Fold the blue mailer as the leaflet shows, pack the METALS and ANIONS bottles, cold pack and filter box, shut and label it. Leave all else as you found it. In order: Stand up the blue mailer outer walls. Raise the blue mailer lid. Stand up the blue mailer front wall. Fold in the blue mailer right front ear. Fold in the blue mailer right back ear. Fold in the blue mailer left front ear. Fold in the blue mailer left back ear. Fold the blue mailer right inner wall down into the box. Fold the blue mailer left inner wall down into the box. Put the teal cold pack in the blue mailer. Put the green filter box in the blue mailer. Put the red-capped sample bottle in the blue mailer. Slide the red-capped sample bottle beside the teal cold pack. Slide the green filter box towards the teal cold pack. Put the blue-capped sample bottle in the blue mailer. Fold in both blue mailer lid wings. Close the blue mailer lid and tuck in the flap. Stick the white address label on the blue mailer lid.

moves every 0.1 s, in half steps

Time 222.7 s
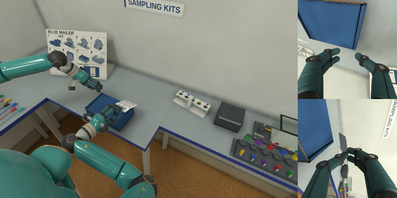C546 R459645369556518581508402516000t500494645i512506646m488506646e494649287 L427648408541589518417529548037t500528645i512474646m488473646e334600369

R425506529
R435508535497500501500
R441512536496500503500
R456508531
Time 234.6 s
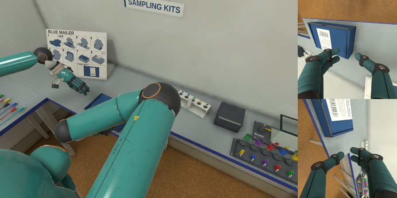C546 R464643350542567561543426551014t500484645i512515646m488515647e505569311 L412647401547588495423544546037t500527645i512473646m488473646e322597363

hold
hold
hold
R499500497
hold
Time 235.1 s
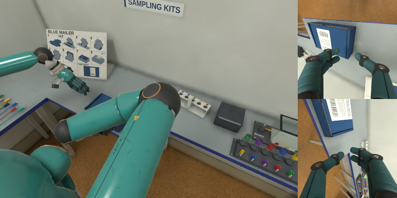C546 R464643350542567561543426551014t500484645i512515646m488515647e505569311 L412647401547588496423543546037t500527645i512473646m488473646e322597363

R498500499
hold
hold
hold
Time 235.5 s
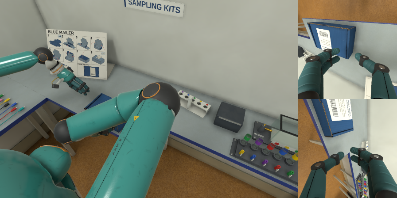C546 R464643350542567561543426551014t500484645i512515646m488515647e505570311 L412647401547588496423543546037t500527645i512473646m488473646e322597363

hold
hold
hold
hold
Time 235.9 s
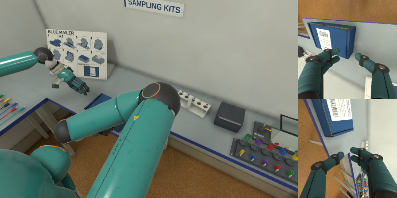C546 R464643350542567561543426551014t500484645i512515646m488515647e505570311 L412647401547588496423543546037t500527645i512473646m488473646e322597363

done
